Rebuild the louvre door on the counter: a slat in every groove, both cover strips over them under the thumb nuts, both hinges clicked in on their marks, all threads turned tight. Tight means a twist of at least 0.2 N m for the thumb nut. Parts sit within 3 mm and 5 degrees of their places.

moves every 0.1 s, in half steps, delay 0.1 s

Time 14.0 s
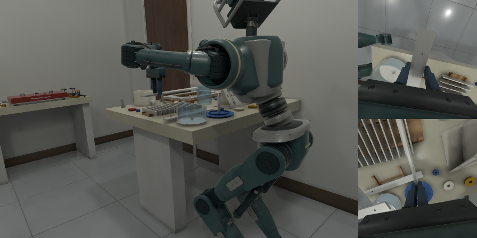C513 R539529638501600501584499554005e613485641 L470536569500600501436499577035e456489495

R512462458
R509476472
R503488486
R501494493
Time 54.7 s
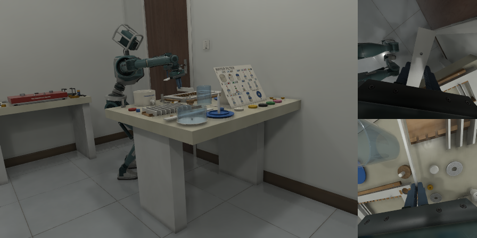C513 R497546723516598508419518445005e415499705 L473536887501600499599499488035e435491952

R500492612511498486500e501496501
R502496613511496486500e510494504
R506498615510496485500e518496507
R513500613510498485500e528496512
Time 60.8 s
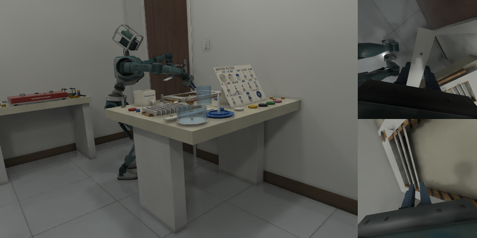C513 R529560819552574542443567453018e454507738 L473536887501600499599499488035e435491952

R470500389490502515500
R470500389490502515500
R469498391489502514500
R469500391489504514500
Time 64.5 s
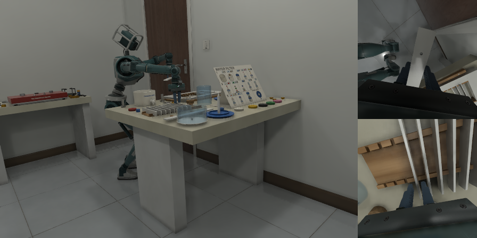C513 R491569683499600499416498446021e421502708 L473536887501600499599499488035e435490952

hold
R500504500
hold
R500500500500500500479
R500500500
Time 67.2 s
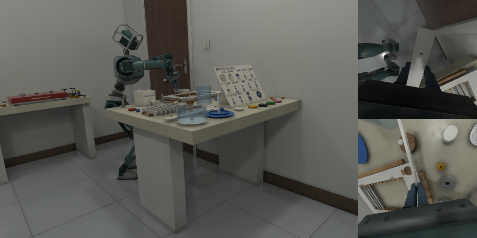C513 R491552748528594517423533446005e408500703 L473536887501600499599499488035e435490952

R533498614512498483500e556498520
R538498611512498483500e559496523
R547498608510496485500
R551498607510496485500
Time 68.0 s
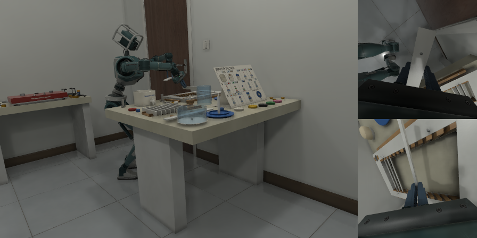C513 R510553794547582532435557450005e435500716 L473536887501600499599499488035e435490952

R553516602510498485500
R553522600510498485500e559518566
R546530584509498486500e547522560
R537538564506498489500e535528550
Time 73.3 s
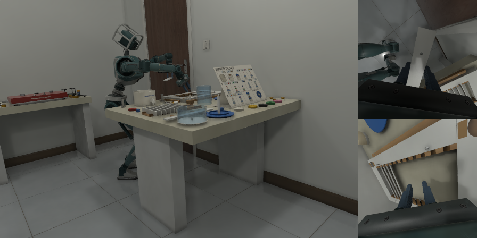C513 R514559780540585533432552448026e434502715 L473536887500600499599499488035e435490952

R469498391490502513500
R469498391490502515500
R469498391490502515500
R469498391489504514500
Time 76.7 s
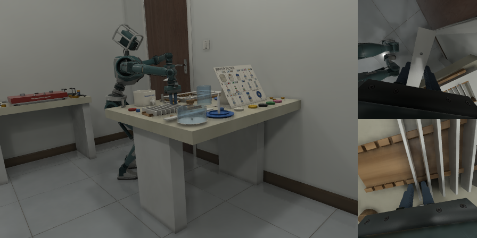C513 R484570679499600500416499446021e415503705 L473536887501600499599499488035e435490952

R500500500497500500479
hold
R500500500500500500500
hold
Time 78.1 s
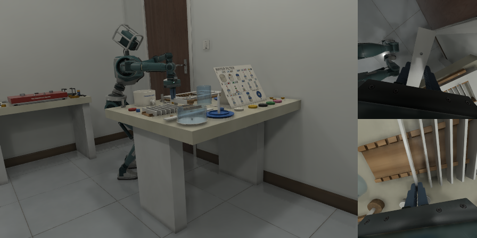C513 R484559684501600501416502446005e412501704 L473536887501600499599499488035e435490952

R502474613510498485500
R500480615510498485500
R500484617510496485500
R500488617510496485500
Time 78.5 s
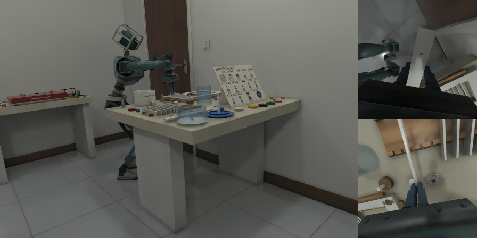C513 R484554707512599507418513445005e403501702 L473536887500600499599499488035e435490952

R500492617513498485500
R501496619513498485500
R504496619510498485500
R509498617510498485500
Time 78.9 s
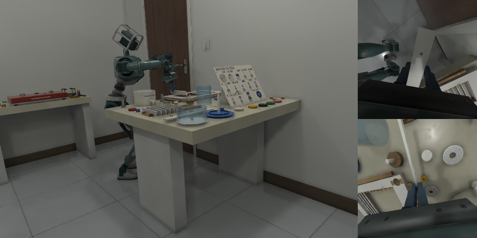C513 R484553732523596514421527445005e400501701 L473536887501600499599499488035e435490952

R516500616510496485500e528492506 Le500502500
R523498615512496483500e541492510
R533496614512498483500e554490515
R540500609511498486500
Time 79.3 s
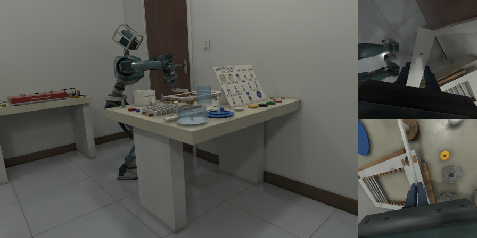C513 R488552756533592522426540446005e406500703 L473536887501600499599499488035e435491952

R548498609510496485500
R551500607510496485500
R554500604512498483500
R554504604512498483500
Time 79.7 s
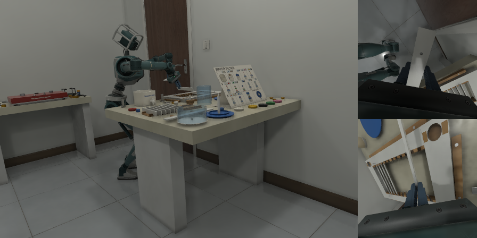C513 R498552779542586529432551448005e421499708 L473536887501600499599499488035e435491952

R555508602510498485500e579506549
R555512602510498485500e576508555
R554516601510498485500e573514560
R551522598510498485500
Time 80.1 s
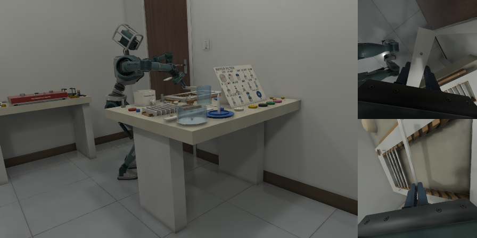C513 R510554800551578536439562451005e437501718 L473536887501600499599499488035e435490952

R547528583507498487500
R540536564506500489500 L500498500
R528538537
R517532517
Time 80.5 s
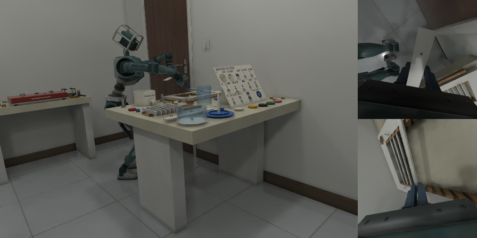C513 R518561817557572540445570454005e449506730 L473536887501600499599499488035e435491952

R508520503500500500500
R503510500
hold
hold
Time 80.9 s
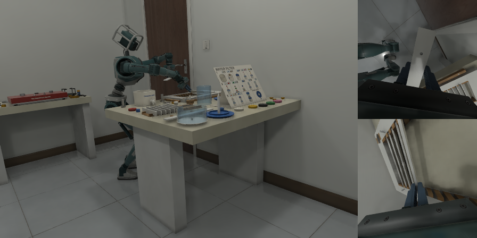C513 R520564818557572541445570454005e451510733 L473536887501600499599499488035e435491952

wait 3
R500500500
R501502501500500497500
R504506501
R504506504
R506506503
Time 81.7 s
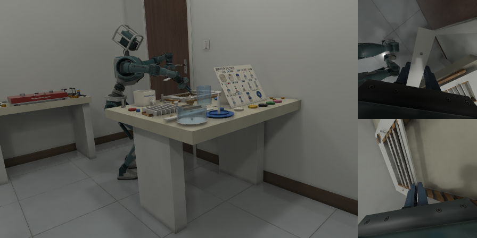C513 R520565818558571541446570454005e451510733 L473536887501600499599499488035e435491952

R504506504
R504508504
R504508507
R503508509
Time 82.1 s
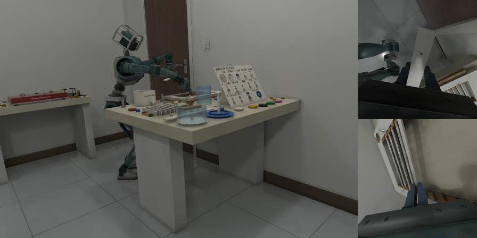C513 R521566819558571541446570454005e452511734 L473536887501600499599499488035e435491952

R503506506501498501500
R503504503503496503500
R504502501503496503500
R506502500501496501500
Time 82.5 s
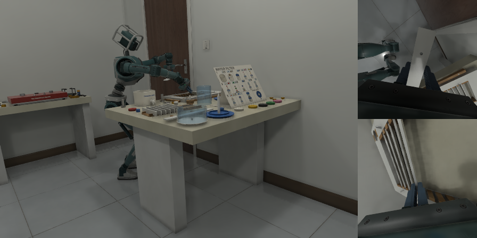C513 R522568820556571543446570454005e452512735 L473536887501600499599499488035e435491952

R504502501501496501500
R503502500
R500502500501498501500
R500500500
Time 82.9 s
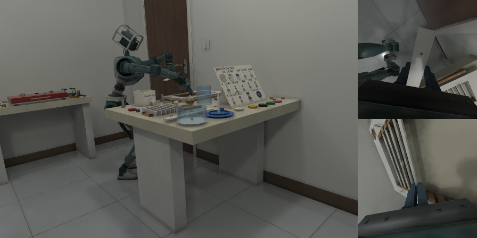C513 R523568821554571544446570454005e452511735 L473536887501600499599499488035e435491952

hold
hold
R506508506500502500500
R511516511
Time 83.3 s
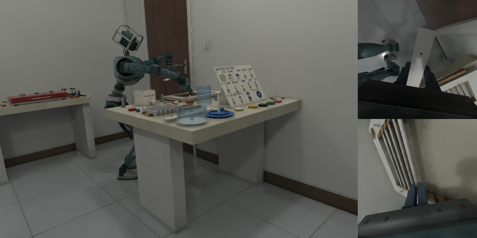C513 R523568821554571545446570454005e452511735 L473536887501600499599499488035e435491952

R515522516
R515520513500500500510
R510512507500500500508
hold
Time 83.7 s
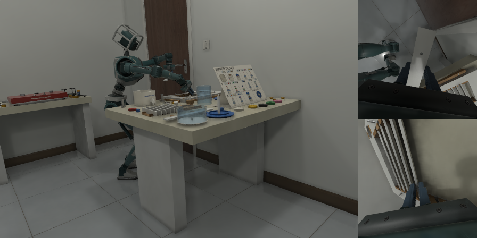C513 R526572823554571544445570454014e454513739 L473536887501600499599499488035e435491952

R500500500
hold
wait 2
R493490493
R485476484
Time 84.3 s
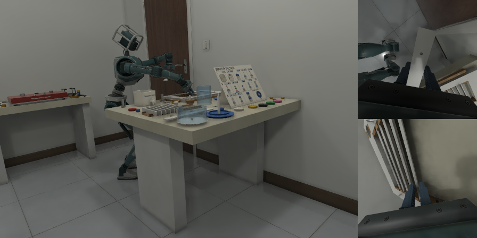C513 R526572823554571544445570454013e455514740 L473536887501600499599499488035e435491952

R476452476499500501500e485468470
R471438467e478456460
R468446439496500507500
R467470412493502513513
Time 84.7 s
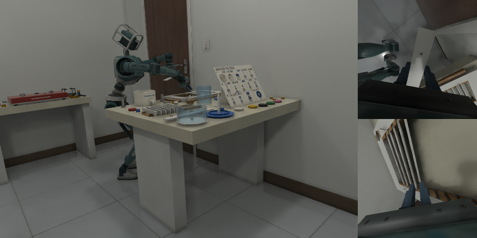C513 R521562817554572544445569453013e451508734 L473536887501600499599499488035e435490952

R469484396491502514500
R467494392490502513500
R469500391489502514500
R469500391490502515500
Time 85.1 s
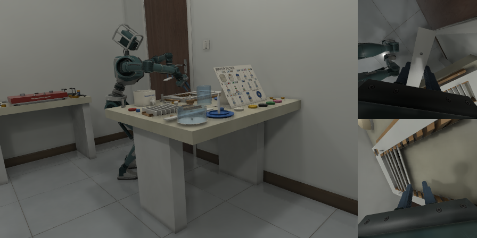C513 R514559796547580538438561450026e441503721 L473536887501600499599499488035e435491952

R469498391490502515500
R469498391490504513500
R469498391490504513500e442488467 Le499500501
R467498392490502515500
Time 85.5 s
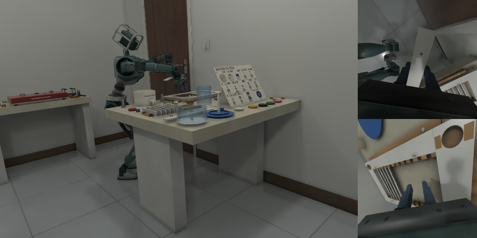C513 R507559773540586531431550448026e428501711 L473536887501600499599499488035e435491952

R469498391490502515500
R469498391489502514500
R469498391489504514500
R467498392489504514500
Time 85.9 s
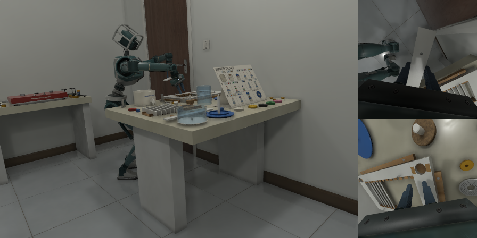C513 R499558747530593523425537446026e415500705 L473536887501600499599499488035e435491952

R467498392490502515500
R469498391490502515500
R469498391490504513500
R467498392490504513500
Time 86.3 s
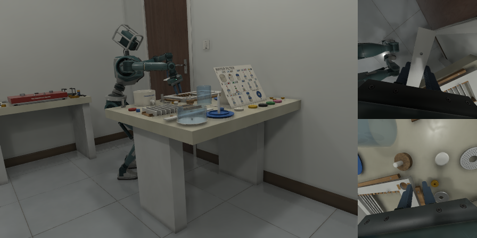C513 R493557728521596517421527445026e409501703 L473536887501600499599499488035e435491952

R466498391489502514500
R469496391489502514500
R469496391489504514500
R467496392489504514500
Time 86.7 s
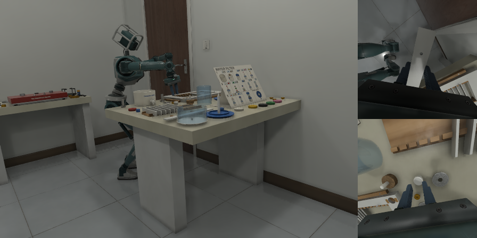C513 R487557705512599510418515445026e405501702 L473536887501600499599499488035e435491952

R467498392489502514500
R469500394489502514500e514492506
R473512409490502513500e520494506
R480522430493502510500e518498504
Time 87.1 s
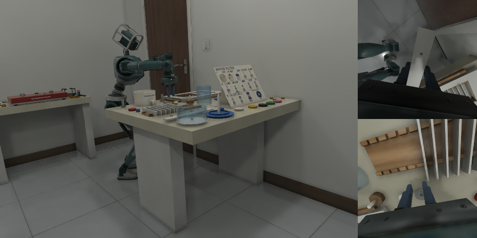C513 R480556682502600502416503446026e406501703 L473536887501600499599499488035e435490952

R488528459e511502506
R495526483
R499518496
R500510500
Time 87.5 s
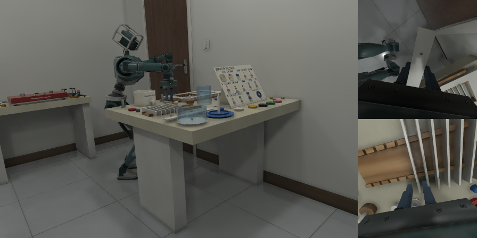C513 R477562675499600500416499446026e409500703 L473536887501600499599499488035e435491952

hold
hold
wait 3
R500510500499500501495
R500520500
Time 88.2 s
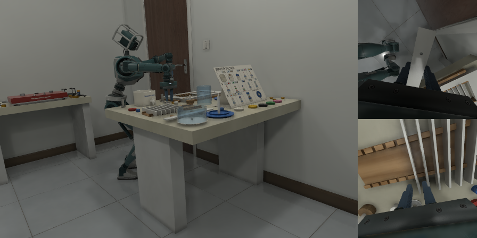C513 R477562675499600500416499446026e409501703 L473536887501600499599499488035e435491952

R501530499
R500534500
R501530501
R501520501
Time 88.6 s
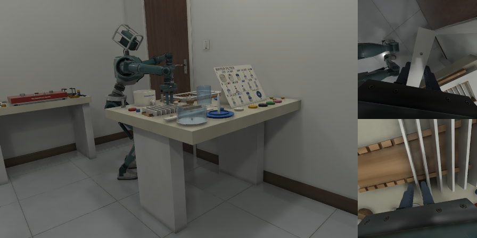C513 R477568675498600499416498446021e410502704 L473536887501600499599499488035e435491952

R500508500
R499504499
R499502499500500500479
R500500500
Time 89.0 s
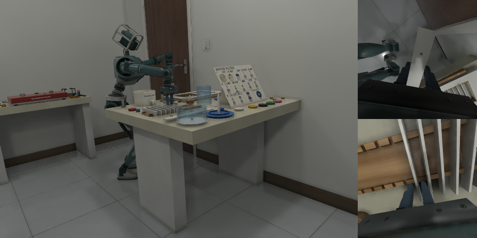C513 R477571675498600499416498446021e410502704 L473536887501600499599499488035e435491952

hold
hold
hold
hold
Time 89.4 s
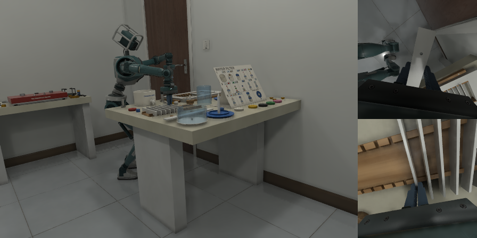C513 R477571675498600499416498446005e410502704 L473536887501600499599499488035e435491952

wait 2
R500484500
R501468501501500499500
R503446511501500496500
R507436530503500494500
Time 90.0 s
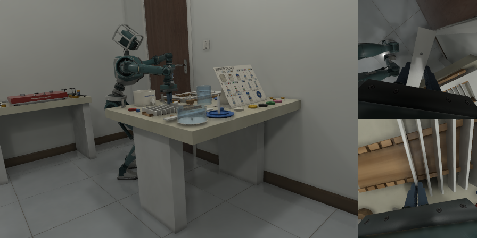C513 R478566675499600500416499446005e410502704 L473536887501600499599499488035e435491952

R516444562506498492500
R523464592507498487500
R528476609510498485500
R528478609510498485500
